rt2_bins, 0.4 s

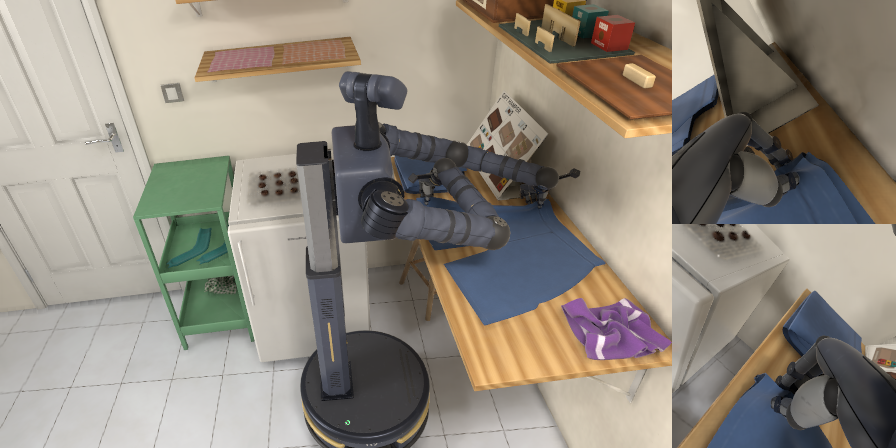R 270 222 79, -1 5 -100, -18 98 5, 0, tips 14 36 124, 22 48 125, 2 47 126, -12 47 122, -27 88 109. L 676 191 44, 19 7 -98, 4 -100 -7, 2, tips 16 -34 124, 22 -50 126, 6 -51 126, -13 -48 122, -28 -88 109. Base. Camera -54 -1277 1103, 0 81 -59, 100 -5 -7

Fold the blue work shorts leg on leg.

0 134 100 175 136 129 128 255 128 128 128 128 128 128 128 128 128 128 128 128 128 128 128 131 114 149 131 124 128 255 128 128 128 128 128 128 128 128 128 128 128 128 128 128 128 128 128 128
